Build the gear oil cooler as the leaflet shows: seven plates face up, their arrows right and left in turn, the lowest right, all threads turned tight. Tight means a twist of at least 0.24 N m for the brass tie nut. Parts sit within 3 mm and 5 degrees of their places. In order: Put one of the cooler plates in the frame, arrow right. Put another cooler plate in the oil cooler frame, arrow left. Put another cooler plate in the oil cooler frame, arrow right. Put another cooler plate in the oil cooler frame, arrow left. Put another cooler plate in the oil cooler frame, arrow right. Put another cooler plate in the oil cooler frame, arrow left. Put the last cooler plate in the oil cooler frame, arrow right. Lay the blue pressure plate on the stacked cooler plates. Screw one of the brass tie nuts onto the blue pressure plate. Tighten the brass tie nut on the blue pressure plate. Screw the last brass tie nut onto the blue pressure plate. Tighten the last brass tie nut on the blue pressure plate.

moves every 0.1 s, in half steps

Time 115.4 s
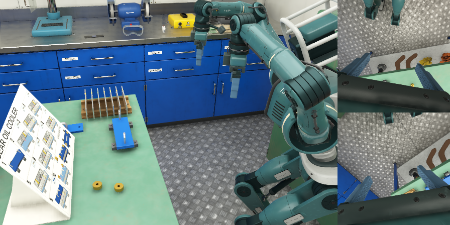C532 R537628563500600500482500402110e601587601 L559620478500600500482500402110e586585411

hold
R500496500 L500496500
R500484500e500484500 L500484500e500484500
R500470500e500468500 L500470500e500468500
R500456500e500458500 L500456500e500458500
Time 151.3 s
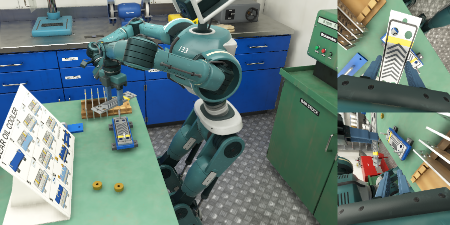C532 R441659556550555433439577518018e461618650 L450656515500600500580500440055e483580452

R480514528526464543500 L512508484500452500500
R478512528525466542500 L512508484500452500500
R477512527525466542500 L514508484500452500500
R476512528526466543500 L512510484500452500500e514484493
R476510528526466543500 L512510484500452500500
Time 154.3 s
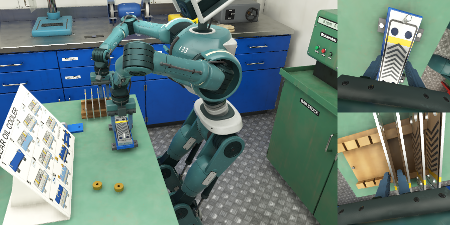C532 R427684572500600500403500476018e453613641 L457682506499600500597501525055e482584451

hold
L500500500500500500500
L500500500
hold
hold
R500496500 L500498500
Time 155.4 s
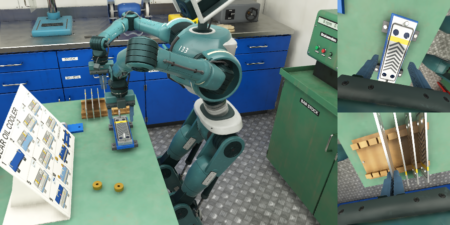C532 R427668572503600500402503479003e453608641 L456672507499600500595501531072e484580450

R519444478506532468500 L489438519500464500500
R522464471503540460500 L487440523498458499500
R522476471500542458500e483494470 L485440524500458500500
R525482470498542457500 L486440526500458500500e514466526
R523482469495540458500 L486442525500456500500e513464530
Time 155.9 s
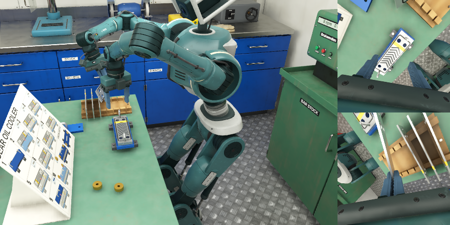C532 R433659564539592493409540515003e449606633 L453656514499600500576501565072e488571454

R524484467491540458500 L486444525500456500500
R524486467488542459500 L486448525500458500500
R524488467485542460500 L486452525500458500500
R522488466480542462500 L486456525500456500500
R523488464477542463500 L486462525500456500500
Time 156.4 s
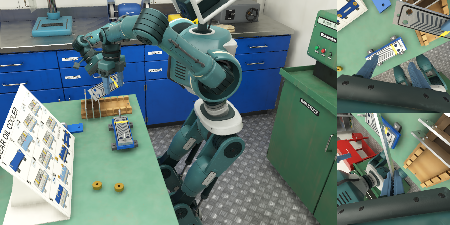C532 R439656555561570462441572536003e449612635 L449642520500600500544501590072e490564462

R523490464475542464500 L486470525500458500500
R521490464473542468500 L486478525500458500500
R519492463470542469500 L489486524500458500500
R519492463467542472500 L489494524500458500500e501488536
R519494463466542473500 L487504523500458500500e498492537
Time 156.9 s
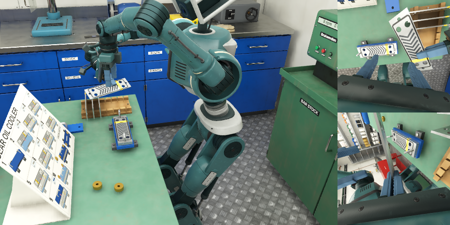C532 R445654545554536424479593530003e457621646 L446638527500600499506501600072e490561471

R519496463464540477500 L487516523500462500500e494498532
R518498462465540481500 L489522519502466501500e492504527
R516498465467536485500 L492526516502472501500
R513498473472530489500 L494524513500478500500
R509498480478522494500 L496518509500484500500
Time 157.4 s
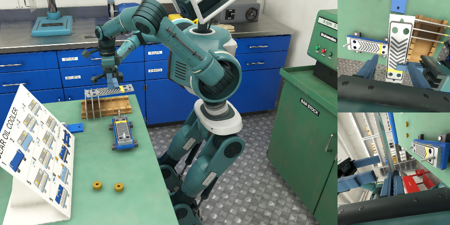C532 R449653536531507405498600507003e466630652 L444643531500600500480500598072e488561478

R507500485486514498500 L495512506500488500500
R504500491492508498500 L498506504
hold
hold
hold
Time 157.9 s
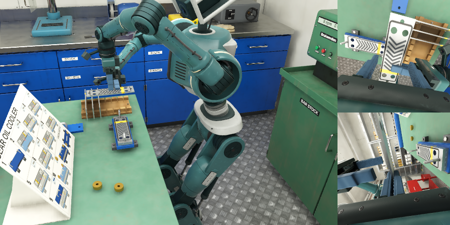C532 R450653534524500403500600500003e468634653 L443645532500600500475500597072e488562480

L501516498500500500494
L501532498
L501534498
L501528498
L500516500
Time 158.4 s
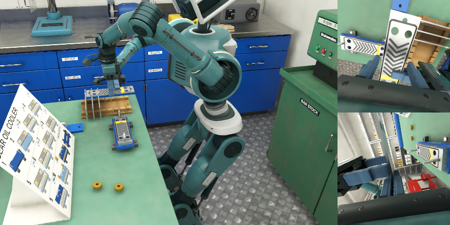C532 R450653534525500403500600500003e468634653 L443652532501600500475500597066e486564480

hold
hold
L500500500500500500484
hold
hold
hold
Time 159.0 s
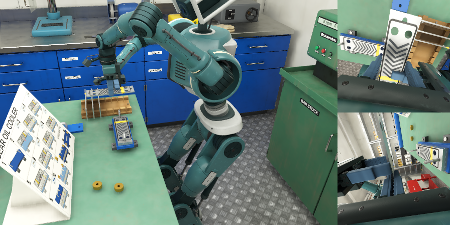C532 R450653534525500403500600500003e468634653 L443652532500600500475500597055e486564480

hold
L500500500500500500493
L500500500500500500504
hold
hold
hold
hold
R500500500500500500515
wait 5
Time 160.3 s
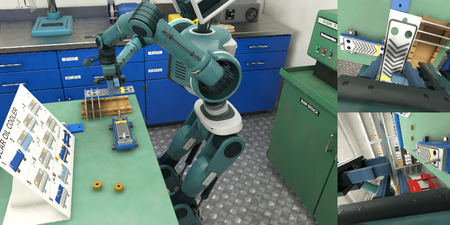C532 R450653534525500403500600500018e468634653 L443652532500600500475500597055e485564480

R497500512 L503498493
R492500532 L506500478
R485502551505494509500 L511500461500506500500
R479506561512484521500 L516502446500518500500
R478510553519474531500 L517506448498532499500
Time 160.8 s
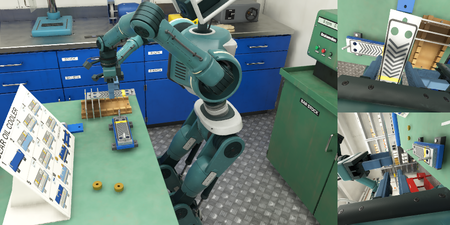C532 R447654544529506405493600504018e470630656 L445652525500600500481500598055e488563473

R479514536523468537500e474472486 L517510464498542499500
R479516526525466540500 L515510478500546500500
R478514523526464543500 L511508481500548500500
R478516523526464543500 L510510483500548500500
R478516525525466542500 L512510484500548500500
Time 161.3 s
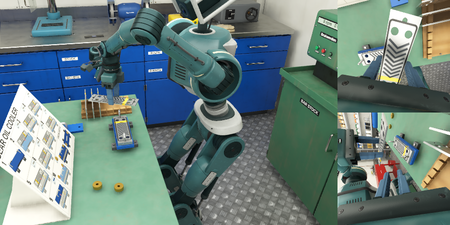C532 R441657552548540422454587517018e463623651 L449655517500600499522501597055e488565464

R475516526525466542500 L512510484500548500500e503508475
R475514526526464543500 L512508484500548500500e502508477
R473514525526464543500 L512510484500548500500e503512475
R471512524525466542500 L513510482500548500500e502514472
R470512526525466542500 L513510482500548500500e502514472
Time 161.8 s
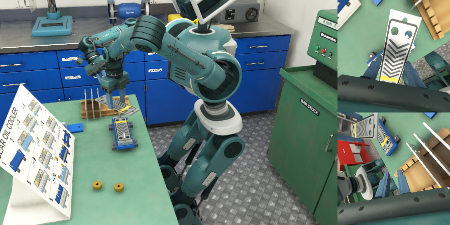C532 R434661559546575452420558513018e455617644 L452658513499600499563501578055e489569457

R470512526526466543500 L512508484500548500500e504514473
R470512528526466543500 L512510484500548500500e503514475
R466508526525464542500 L512508484500548500500
R466508526525466542500 L511512485500546500500
R467510524525466542500 L511520485500544500500
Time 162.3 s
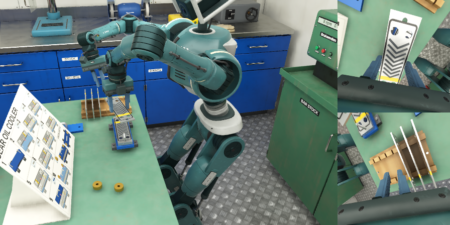C532 R425664566522596484402521493018e452611639 L455661508499600500590501543055e489572450

R470518522522470539500 L509528486500536500500
R475534517517476530500 L506538492500522500500
R484544510511484518500 L503538497500510500500
R493540506507492510500 L500530500
R497526501 L500516500
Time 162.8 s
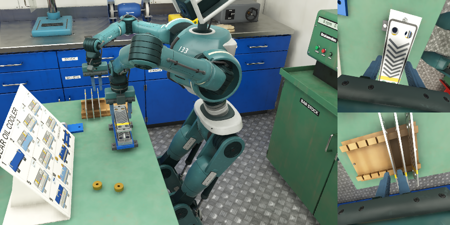C532 R419672570500600500403500476018e451612638 L457669506499600500597501525055e487578448

L500506500
hold
R500500500 L500500500
hold
R500512500 L500504500
R500532500 L500508500501500498500
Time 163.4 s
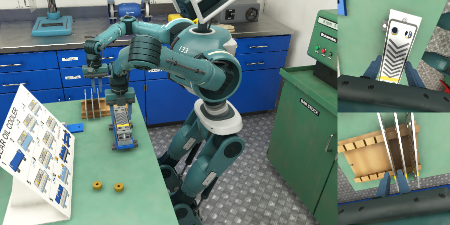C532 R419674570500600500403500476018e451613638 L457671506499600500597501525055e486578448

R500546500 L500514500
R500546500e497508497 L500520500
R500532500e499506497 L500528500e491508511
R500514500 L502536501
L500536500
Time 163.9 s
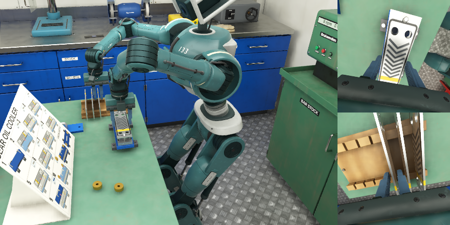C532 R419684570500600500403500476018e450616637 L457677506500600500597500525055e484581450

L500530500
L500518500
L500508500
hold
hold
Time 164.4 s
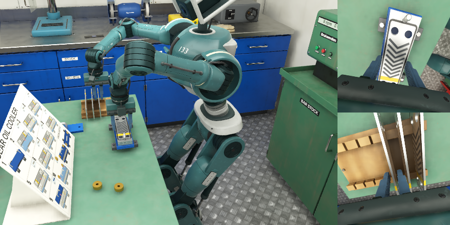C532 R419684570500600500403500476018e450616637 L457681506500600501597500525055e482583450

R500500500500502500482 L500502500500500500517
hold
hold
hold
hold
hold
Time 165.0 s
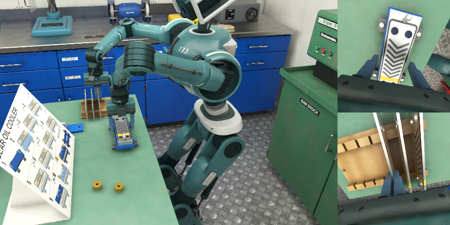C532 R419684570500600500403500476004e451616637 L457682506500600501597500525072e482583451

R500488500 L500492500
R499468502 L500480500
R500442500 L499464502500504500500
R501418498499500497500 L497450505500510500500
R508416493501510487500 L495442511500518500500
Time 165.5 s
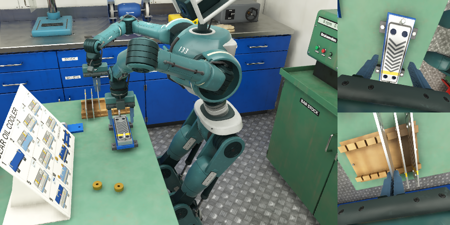C532 R420670570501600500403501477003e451612638 L456673507500600501598500520072e485580449

R518432484505526474500 L491438516498530499500
R527454475506536463500 L486440520498538499500
R530472472502540457500 L485442524500542500500
R530480472498542457500e486500474 L486442525500542500500
R531484470496542456500 L486442525500542500500
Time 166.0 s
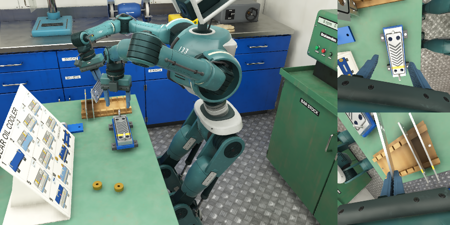C532 R427660563536593495407536511003e447609631 L453657513500600500599500484072e486577450

R531484470493542457500 L486444525500542500500e500486515
R530486468490542460500 L486448525500542500500
R529486470485542460500 L486450525500544500500
R529486470483542461500 L485456524500544500500
R528488467480540462500 L486462525500542500500
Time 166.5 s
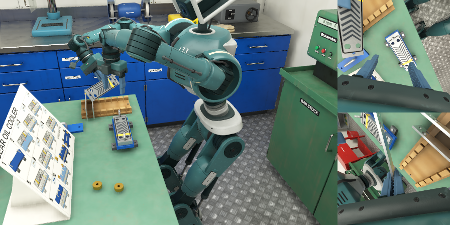C532 R435656555560572466437569536003e448614632 L449643519500600500584500446072e485575454

R529490465477540463500 L486468525500542500500
R529490465474542466500 L487474523499542502500
R529490465472542470500 L486482525499542502500
R528492464470542471500 L486490525500542500500
R526494463466542473500 L486500525500542500500e486508525
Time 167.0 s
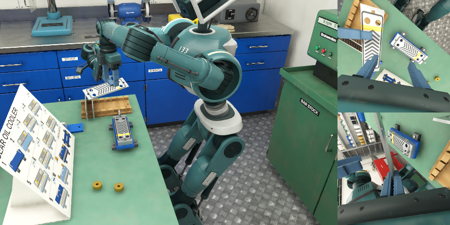C532 R443654545556540428475591532003e455623643 L446638526500600500557500418072e482576460

R526494463465542475500 L487510523500540500500
R526494463464542479500 L491520520500536500500
R522496466464538483500 L492524516500532500500
R520500472468532488500e532528521 L491524514500526500500
R515500478476526491500 L492522512500520500500
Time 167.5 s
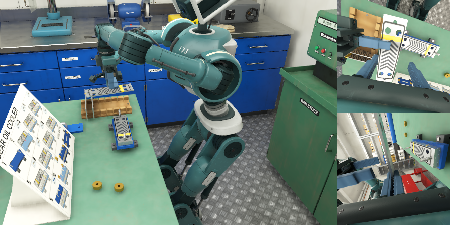C532 R449653536531507405498600506003e466632652 L443643531500600500530500405072e478581464

R510500483483518494500 L496518509500514500500
R507500490490510498500 L497510505500508500500
R504500495496504500500 L499504502
hold
hold
hold
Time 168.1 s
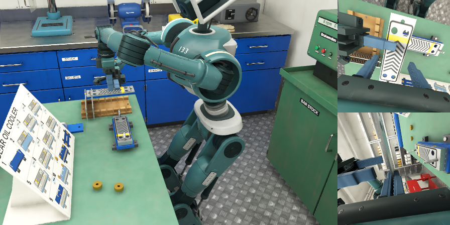C532 R450653534525500403500600500003e468635653 L443645532500600500525500403072e477582465

L500514500500500500494
L500530500
L500534500498498499500
L502528501
L502516501
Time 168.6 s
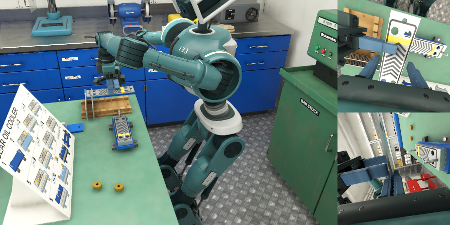C532 R450653534525500403500600500003e468635653 L443651532501600499526499403066e475585466

hold
hold
hold
L500500500500500500484
hold
hold
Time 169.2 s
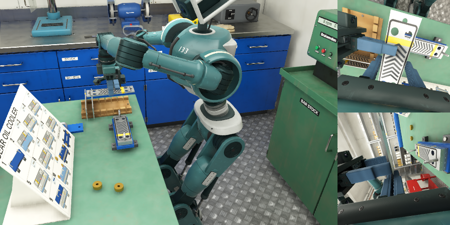C532 R450653534525500403500600500003e468635653 L443652532501600499526499403056e475585466

hold
hold
L500500500500500500493
L500500500500500500504
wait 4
R500500500500500500515
hold
hold
hold
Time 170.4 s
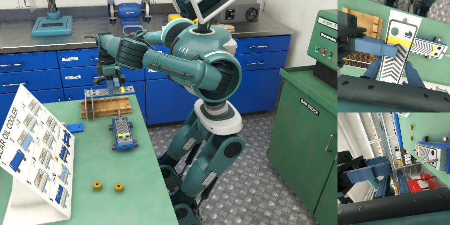C532 R450653534525500403500600500018e468635653 L443652532501600499526499403055e475586466

R497500512 L502498492
R492500532 L506498478
R484502550504494506500 L511500461500492500500
R475506559510484520500 L516504446500482500500
R471510553518476533500 L517506448500470500500e524486454
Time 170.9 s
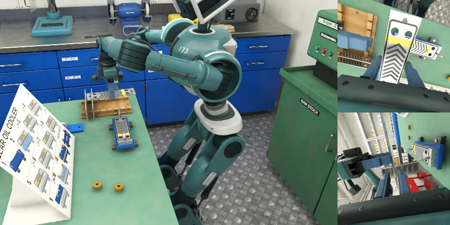C532 R446654544530505405493600503018e471631656 L445652524500600499532499405055e478585458

R472514536522468539500 L517508464500460500500e521484470
R474516523525466540500 L515508478500454500500
R471516520526466543500 L510510483500452500500
R470514522526464543500 L512508484500452500500
R470514522526464543500 L512510484500452500500
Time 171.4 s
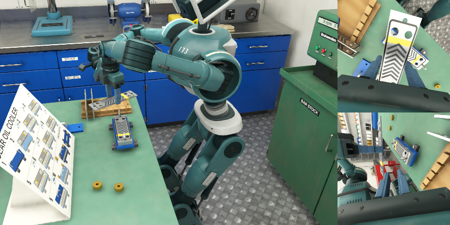C532 R439657552548540422454587517018e462627650 L449655517500600500568499426055e482582453

R468516522526466543500 L512510484500452500500
R468516522525466542500 L512508484500452500500e511486490
R467514524525466542500 L512508484500452500500e513484491
R464512525526466543500 L512510484500452500500e513486491
R462512524526466543500 L512510484500452500500
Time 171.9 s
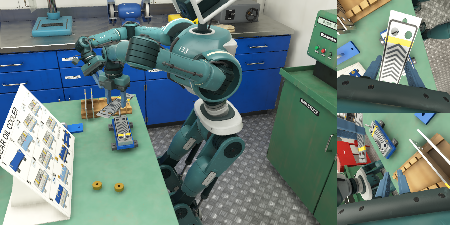C532 R430661558546575452420558514018e454621641 L452658513500600500593500463055e485579450

R462512524526464543500 L512508484500452500500
R460512524525464542500 L512510484502452501500
R460510524525466542500e485468480 L513510482500452500500
R458508525526466543500e491470487 L512512484500454500500
R458508525525466542500 L511518485500458500500
